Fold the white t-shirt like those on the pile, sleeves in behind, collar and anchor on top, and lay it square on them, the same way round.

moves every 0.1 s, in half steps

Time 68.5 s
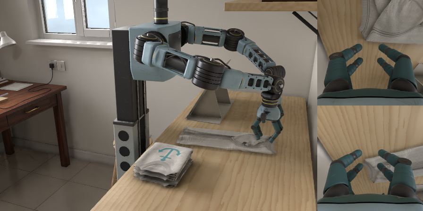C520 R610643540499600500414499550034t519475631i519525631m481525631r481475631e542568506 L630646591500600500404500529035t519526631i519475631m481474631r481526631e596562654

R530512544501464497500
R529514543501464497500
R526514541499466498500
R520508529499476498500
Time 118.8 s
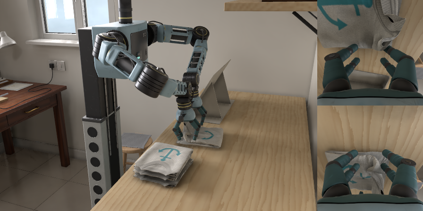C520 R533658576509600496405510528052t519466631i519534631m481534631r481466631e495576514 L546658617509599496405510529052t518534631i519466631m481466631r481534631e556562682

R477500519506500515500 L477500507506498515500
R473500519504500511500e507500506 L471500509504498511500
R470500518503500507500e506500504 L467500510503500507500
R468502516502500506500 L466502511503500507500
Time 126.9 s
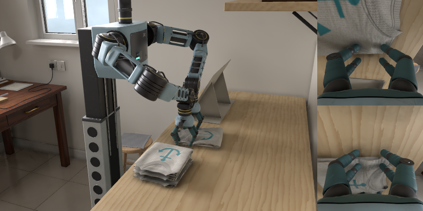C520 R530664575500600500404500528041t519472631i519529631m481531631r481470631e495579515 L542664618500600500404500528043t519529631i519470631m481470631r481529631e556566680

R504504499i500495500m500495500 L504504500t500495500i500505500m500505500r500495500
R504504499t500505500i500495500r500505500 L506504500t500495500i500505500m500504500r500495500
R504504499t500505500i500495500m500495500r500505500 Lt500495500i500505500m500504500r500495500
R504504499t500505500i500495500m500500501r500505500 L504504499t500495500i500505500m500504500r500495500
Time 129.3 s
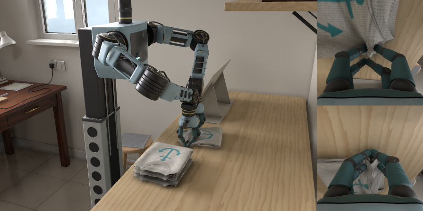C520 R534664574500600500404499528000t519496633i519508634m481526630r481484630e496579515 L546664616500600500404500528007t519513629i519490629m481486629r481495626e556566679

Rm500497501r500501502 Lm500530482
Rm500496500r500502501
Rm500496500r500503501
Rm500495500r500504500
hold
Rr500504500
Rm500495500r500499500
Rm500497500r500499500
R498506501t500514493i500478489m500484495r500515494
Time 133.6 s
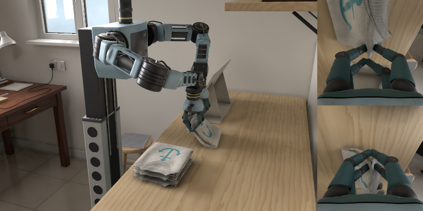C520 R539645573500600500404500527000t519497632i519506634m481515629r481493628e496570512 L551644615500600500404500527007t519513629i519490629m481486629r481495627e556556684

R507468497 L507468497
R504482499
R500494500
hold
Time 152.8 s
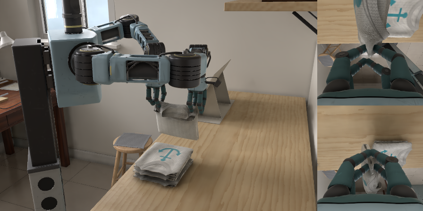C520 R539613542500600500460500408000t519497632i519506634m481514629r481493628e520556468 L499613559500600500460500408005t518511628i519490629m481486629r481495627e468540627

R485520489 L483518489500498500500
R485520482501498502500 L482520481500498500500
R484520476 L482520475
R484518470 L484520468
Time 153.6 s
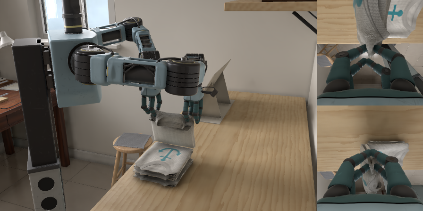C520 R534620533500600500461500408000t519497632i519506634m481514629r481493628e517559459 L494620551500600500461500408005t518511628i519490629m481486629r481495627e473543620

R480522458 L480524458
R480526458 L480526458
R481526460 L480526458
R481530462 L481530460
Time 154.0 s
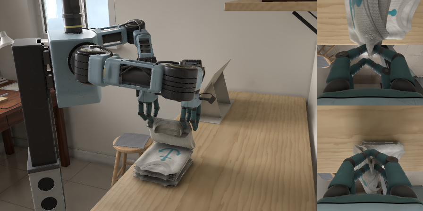C520 R532624526500600500461500408000t519497632i519506634m481514629r481493628e515560452 L491624544500600500461500408005t518511628i519490629m481486629r481495627e476545614

R481532462 L480532465
R482536464 L481536467
R483538466 L484538468
R484540470 L484540468
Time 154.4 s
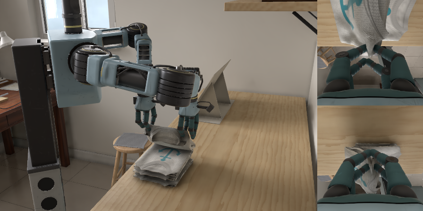C520 R529630520500600500461500408000t519497632i519506634m481514629r481493628e512562447 L489630537500600500461500408005t518511628i519490629m481486629r481495627e478549608

R485540471 L484540470
R486538473 L486540473
R486538475 L484540476
R487538477 L487538477
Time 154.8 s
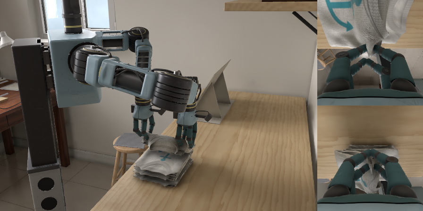C520 R527637515500600500461500408000t519497632i519506634m481514629r481493628e510564443 L487637532500600500461500408005t518511628i519490629m481486629r481495627e480553603

R488538479 L486538480
R488536481 L488536481
R489534483e495502491 L489534483
R490530485 L490532485
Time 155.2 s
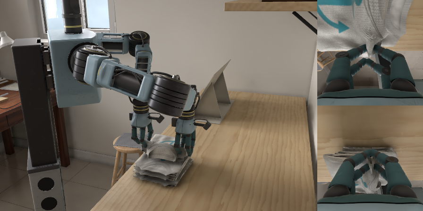C520 R526643512499600500461500408000t519497632i519506634m481514629r481493628e508566441 L485643529500600500461500408005t518511628i519490629m481486629r481495627e480557598

R490528485 L491530486
R491526486 L493526488
R491524488 L492524490
R495518493 L493516494
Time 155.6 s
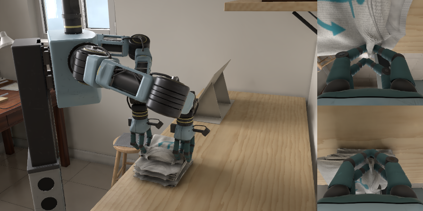C520 R524648510499600500461500408000t519497632i519506634m481514629r481493628e507566440 L484648527500600500461500408005t518511628i519490629m481486629r481495627e480560595

L495510498
hold
R497506497
L497506499
hold
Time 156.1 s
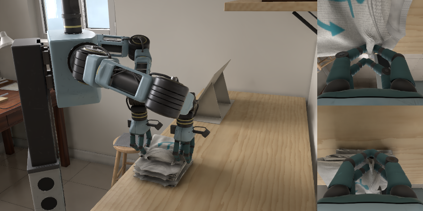C520 R524648509499600501461500408000t519497632i519506634m481514629r481493628e507566440 L484649526501600500461500408005t519511628i519490629m481486629r481495627e480561595

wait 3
R496502495t500523485i500463472m500474486r500524485 L497502497t500484492i500527483m500527484r500478483
R495498493t500503495i500485488m500490495r500507496 L496498495t500498499i500510495m500511495r500500497
R495498491t500480499i500515497m500510501r500484502 L495498491t500515502i500487501m500490501r500527504
R494500489t500475500i500526498m500518502r500475503 L492498490t500521503i500478502m500482502r500532504
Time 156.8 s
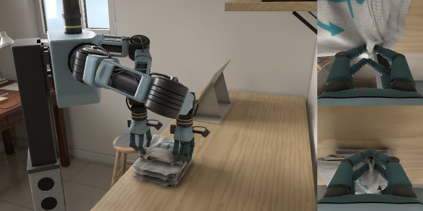C520 R524648509499600501461500408000t519493630i519506631m481515629r481490628e506566439 L484648526500600500461500408010t519515629i519488629m481486628r481500627e480561594

R494500489m500520502r500473503 L493500492t500521502i500476502r500532504
R493500492t500485501m500515502r500476502 L493500494i500478502
R493498494t500493500m500506501r500482500 L496500495t500503500i500483500
R494500496m500500501r500488500 L495500493i500488500
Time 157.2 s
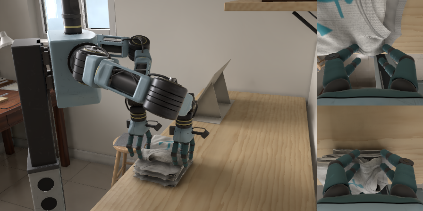C520 R523648507500600500461500408045t519469632i519531631m481534631r481464631e506566438 L483648524500600500461500408053t519535631i519465631m481469631r481530631e480561593

R495500493m500498500 L495500493t500499500i500496500m500501500r500498500
R495500493r500497500 L493500492t500496500i500510500m500508499r500491499
R495498491r500500501 L493500494t500493499i500518499m500514498r500485497
R493498494r500502501 L493500492t500490498i500522497m500516497r500483496
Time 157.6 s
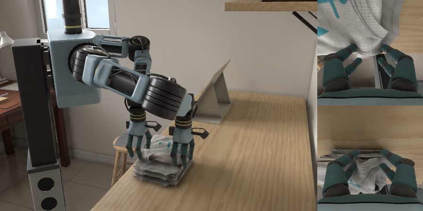C520 R523648506500600500461500408048t519468631i519532631m481532631r481459631e505566437 L482648523500600500461500408047t519530631i519467631m481474630r481525631e480561592

R493500494r500505501 L493500492i500515498m500510498r500489498
R493500492r500506500 L493500492t500495500r500495500
R495500491r500507500 L495500491i500503500m500500501r500500501
R495500491r500508500 L495500493t500499501i500501501
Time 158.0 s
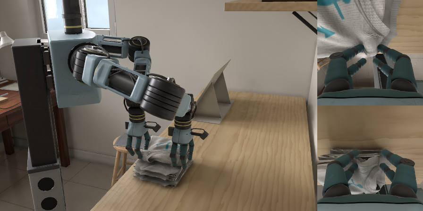C520 R522648504500600500461500408048t519468631i519532631m481532631r481462631e504565435 L482648521500600500461500408027t519523630i519479629m481483629r481515629e480561591

Rr500508500 Li500500501r500502501
Rr500507499 Lm500499501
Rr500506499 Lm500499501
Rr500506499 Li500501500m500499501r500501501
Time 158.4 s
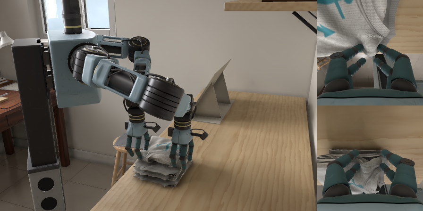C520 R522648504500600500461500408048t519468631i519532631m481532631r481468631e503565435 L481648521500600500461500408028t519523630i519478630m481482630r481516630e480562590

Lr500501501
Li500500501
Rr500503500 Lm500499500
Rr500502500
hold
Rr500501500
hold
hold
R496500501r500500501
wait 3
Rr500499500
hold
hold
R498498501t500493500i500507500m500507500r500491499 L496498500t500502501i500499500m500498501r500502501
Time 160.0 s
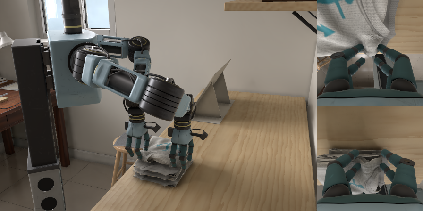C520 R522648504500600500461500408048t519468631i519532631m481532631r481469631e503565435 L481648521500600500461500408029t519523630i519478631m481481631r481517631e480562590

R497496499499500498500r500490499 L495496498t500508501i500492500m500491501r500510501
R497494499r500489499 L495494498t500514501i500486501m500483501r500518501
R497492499r500492500 L497494497t500514500i500485500m500482500r500520500
R497490499r500494500 L497494499i500486500
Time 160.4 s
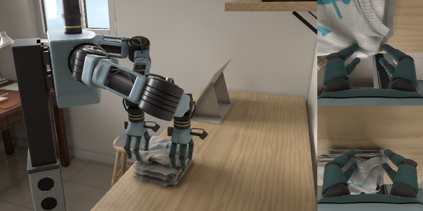C520 R522648503500600500461500408061t519461631i519538631m481538631r481459631e503565435 L481647520500600500461500408054t519536631i519466631m481465632r481534632e480561590

R495490498 L497492499i500489499r500508499
R495490498r500501500 L495492498i500491499
R495490498r500503500 L495490498i500496500m500499500
R497490497r500504501 L494490496i500501500
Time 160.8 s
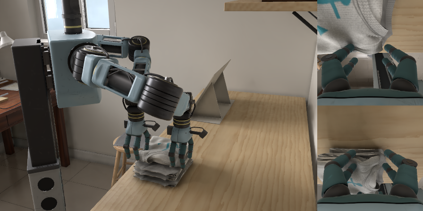C520 R521646503500600500461500408061t519461631i519538631m481539631r481458631e502565434 L481646520500600500461500408065t519539631i519457631m481461631r481539631e480561590

R497490497 L496490495i500503500
R497488497r500502500 L497488497i500503500
R495486498r500501500 L497486499
R497482499 L496482501
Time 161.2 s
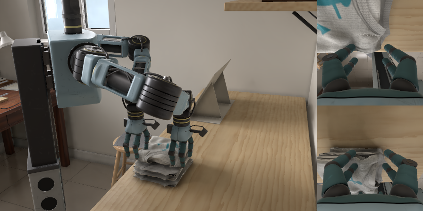C520 R521644502500600500461500408061t519461631i519538631m481539631r481461631e502564433 L481644519500600500461500408062t519539631i519460631m481461631r481539631e480560589

R497476499500502500500 L496476501500502500500
R498468501 L497470503500504500500
R498462501500504500500 L498462505
R498454501 L498456505500504500500
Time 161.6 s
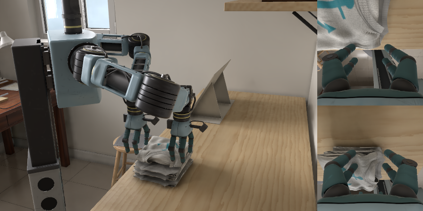C520 R521639502500600500460500408061t519461631i519538631m481539631r481461631e501562432 L481639519500600500460500408062t519539631i519460631m481461631r481539631e481558591

R498448501500504500500 L498448507500504500500
R500442500 L499442509500504500500
R501438502498504501500 L497438510500504500500
R501432502498504501500 L498432511
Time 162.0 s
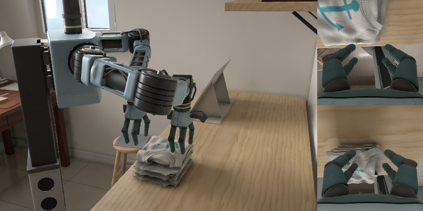C520 R522630502500600500458500409061t519461631i519538631m481539631r481461631e500560430 L481630520500600500458500409062t519539631i519460631m481461631r481539631e481553593

R501432502 L498432511500504500500
R501448502 L499450509
R499472503500502500500 L498472505
hold
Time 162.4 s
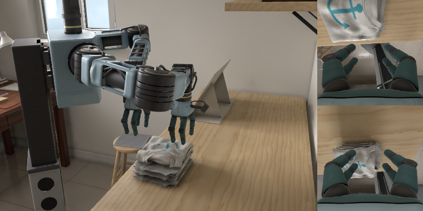C520 R522622502500600500457500410061t519461631i519538631m481539631r481461631e500558430 L481622522500600500456500410062t519539631i519460631m481461631r481539631e480549596

R498498501
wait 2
R496498501
hold
R496496501 L497500503
hold
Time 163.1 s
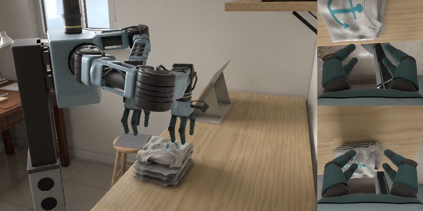C520 R522622502500600500457500410061t519461631i519538631m481539631r481461631e500558430 L481622522500600500456500410062t519539631i519460631m481461631r481539631e480549596

hold
hold
R501520519500498500500t500494500i500506500m500506500r500494500 L504520511500498500500t500506500i500495500m500494500r500506500
R506540534500496500500t500485500i500516500m500515500r500485500 L510540520500496500500t500517500i500484500m500483500r500517500
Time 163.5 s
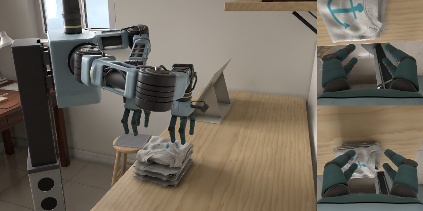C520 R522623503500600500457500410066t519458631i519541631m481541631r481459631e500558430 L481623522500600500457500410067t519542631i519459631m481459631r481541631e480549596

R509556546500494500500i500515500e538518543 L514554527500494500500i500484500
R511558545500494500500m500511500e535516542 L516556526499494498500
R507552536499494498500 L512552521499494498500
R504548526501494497500 L508548516499494498500
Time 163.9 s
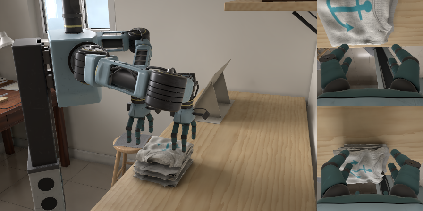C520 R524633510500600499460499408091t519447631i519554631m481554631r481446631e506561437 L484633526500600500460500408095t519555631i519445631m481445631r481555631e480553598

R500542517 L504540511
R500536511 L501536508
R498532507500500500500 L500532506
R500528504 L498530505
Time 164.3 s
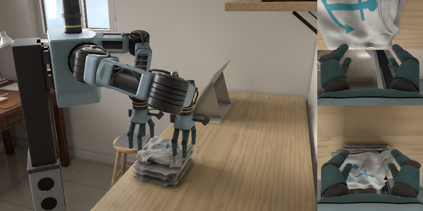C520 R525639512500600500461500408091t519447631i519554631m481554631r481446631e508563440 L485639527500600500461500408095t519556631i519444631m481444631r481556631e480556599

R499528503 L497528503
R499528503 L497528503
R498526501 L499526503
R498526501 L498526501
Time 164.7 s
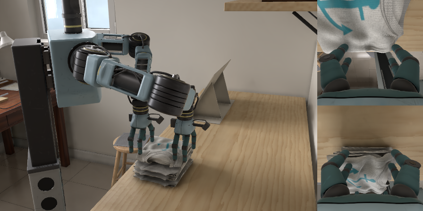C520 R525644512500600500461500408091t519447631i519554631m481554631r481446631e508565441 L485644528500600500461500408095t519556631i519444631m481444631r481556631e480558598

R498526501 L496526501
R496524501 L496524501
R496516501 L498516501
hold
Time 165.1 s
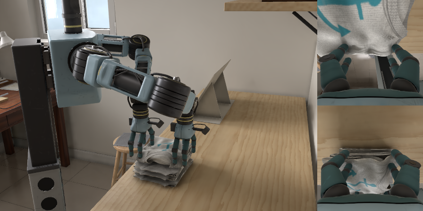C520 R525647512500600500461500408091t519447631i519554631m481554631r481446631e508567442 L485647528500600500461500408095t519556631i519444631m481444631r481556631e480560597

hold
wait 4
R500500500
hold
hold
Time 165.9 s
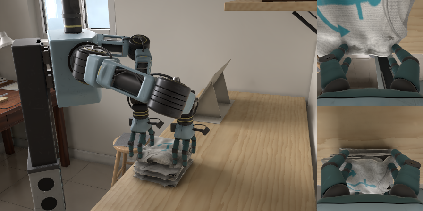C520 R525648512500600500461500408091t519447631i519554631m481554631r481446631e508567442 L485647528500600500461500408095t519556631i519444631m481444631r481556631e480561597

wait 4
L497502503
R498502501
L498504501
L498502501
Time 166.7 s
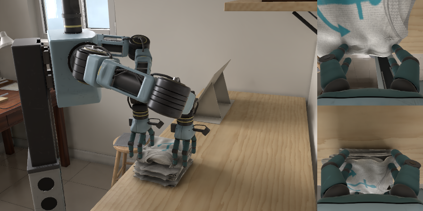C520 R525648512500600500461500408091t519447631i519554631m481554631r481446631e508567442 L485648528500600500461500408095t519556631i519444631m481444631r481556631e480561597

R497502503 L498502501
L498502501
R498502501
R498502501
Li500499501
hold
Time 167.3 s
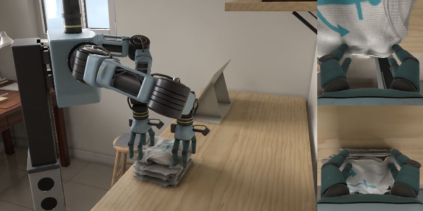C520 R525648512500600500461500408091t519447631i519554631m481554631r481446631e508567442 L485648528500600500461500408096t519556631i519444631m481444631r481556631e480561597

hold
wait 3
Rt500489500i500511500m500511500r500488500 Lt500509500i500491499m500491500r500509500
R497500499t500488500i500512500m500512500r500485499 L496502500i500489499
R496502495t500490500r500484498 L495502498i500489498
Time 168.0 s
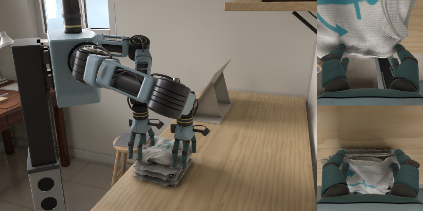C520 R525648512500600500461500408111t519436631i519563631m481563632r481436631e508567442 L485648527500600500461500408111t519564631i519436632m481437631r481563631e480561597

R496502495r500488497 L494502496i500492498
R494502496 L496500495
R494500496 L496500495
R496500495r500499500 L496500495i500499500
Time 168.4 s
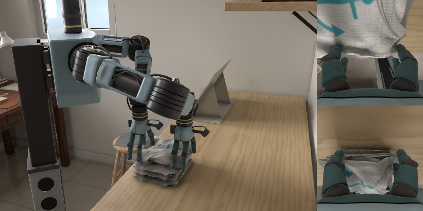C520 R524649511500600500461500408112t519434631i519566631m481566631r481428629e508567441 L484648526500600500461500408112t519565631i519431630m481435631r481565631e480561596

R495500493r500501501 L496502495i500501500
R495502493r500503501
R493502494r500504502 Li500503501
Rr500506502 L496500500i500504501
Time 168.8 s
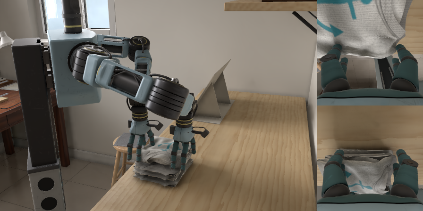C520 R524649510500600500461500408112t519434631i519566631m481566631r481427629e507567440 L484649526500600500461500408112t519565631i519430629m481435631r481565631e480562595

R497500497r500507502 Li500505502
Rr500508503 Li500506502
R497500499r500508503 Li500506502
Rr500508503 L498502501i500507502
Rr500509503
Li500506502
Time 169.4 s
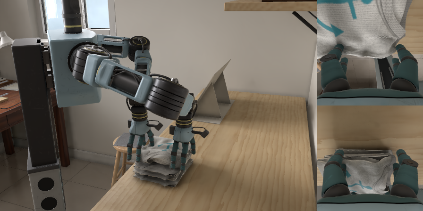C520 R524649509500600500461500408112t519434631i519566631m481566631r481432630e507567440 L484649526501600500461500408112t519565631i519434630m481435631r481565631e480562595

Rr500509503
Li500506502
L497500499
hold
Rr500508503 Li500507502
hold
Li500506503
Rr500508503
hold
Li500506502
R498498501494500502500r500508503 L498496501495500504500
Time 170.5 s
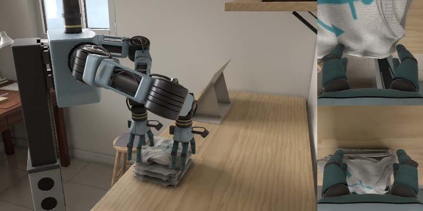C520 R524649509500600501461501408112t519434631i519566631m481566631r481434631e506567440 L484649526501600500461500408112t519565631i519436632m481435631r481565631e480562595

R498494501487500505500 L499492503488500507500
R499492503479500508500 L500492504480500510500
R500494504476500509500r500508503 L498496505478498509500
R500500504479500508500 L498500507481500507500i500504501
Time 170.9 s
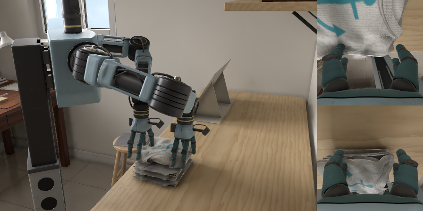C520 R524647510496600491461491408112t519434631i519566631m481566631r481434631e509567443 L484647526497600491462490408112t519565631i519436632m481435631r481565631e479562600

R500504504 L500504504487500505500
R500504506 L500504506
R501504508493500503500 L502504510
R503504514 L504504516495500504500i500504501
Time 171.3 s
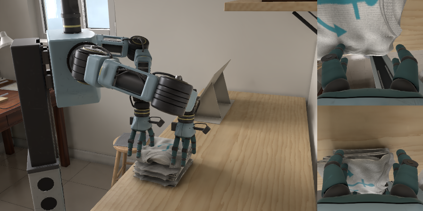C520 R524647510495599489461488409112t519434631i519566631m481566631r481436632e511567446 L484647527496599488462487409111t519565631i519438632m481435631r481565631e479563603

R505504518r500507502 L505504519i500503501
R506506521 L507504523i500501501
R507506523r500502501 L507506525i500498500
R505506519494498500500r500499500 L507506523497498503500i500494499
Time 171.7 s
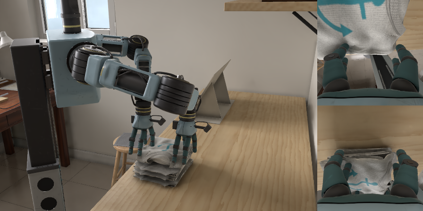C520 R526647513495599488461487409112t519434631i519566631m481566631r481445634e512568449 L485647529496599487461486409103t519565631i519446634m481435631r481565631e478562606

R503508514r500494499 Li500491498
R502508510r500490498 Li500487497
Rr500487496 Li500484495
Rr500484495 Li500482494
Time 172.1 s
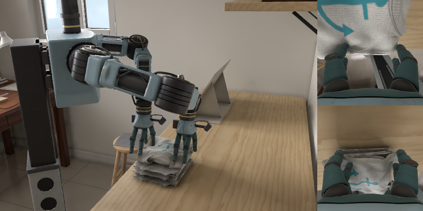C520 R526646514495599488462487408112t519434631i519566631m481566631r481446635e513568451 L486646530496599487462486409104t519565631i519444634m481435631r481565631e478562608

Rr500482494 Li500482494
Rr500481493 Li500483494
Rr500480493 Li500486494
Rr500482493 Li500488495
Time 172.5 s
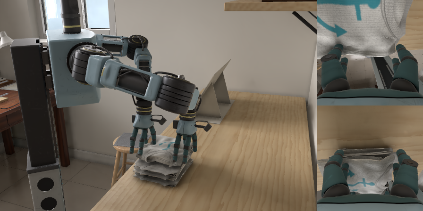C520 R526647514495599487462486408112t519434631i519566631m481566631r481435632e513568451 L486647531495599487462486409112t519565631i519432630m481435631r481565631e478562608

Rr500485493
Li500495498
Li500498499
Rr500496498 Li500501500
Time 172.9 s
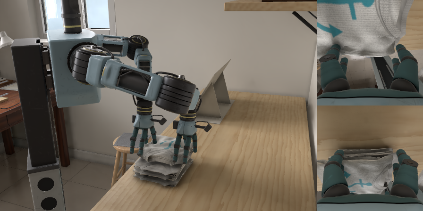C520 R526647514495599487462486408112t519434631i519566631m481566631r481425627e513568451 L486647531495599486462486409112t519565631i519428628m481435631r481565631e478562608

Rr500499500 L499504503i500502500
Rr500501501 Li500503501
Rr500503502 Li500504502
Rr500504502 Li500505502
Rr500505502 Li500506503
Rr500506503 Li500507503
R497504499r500508503 L497504499i500508504
R495504493r500509504 L495502493i500509504
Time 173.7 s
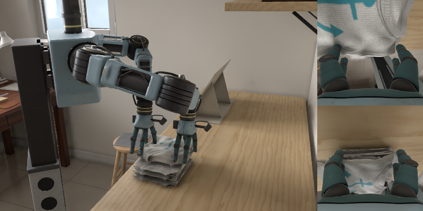C520 R526647515495599487462486408112t519434631i519566631m481566631r481428628e513568451 L486647531495599487462486408112t519565631i519430629m481435631r481565631e478562608

R493502488r500510504 L491502488i500510504
R491502482r500511504 L490502485i500511504
R490502478r500513505 L488502479i500513505
R487502477r500513505 L487500477i500514505
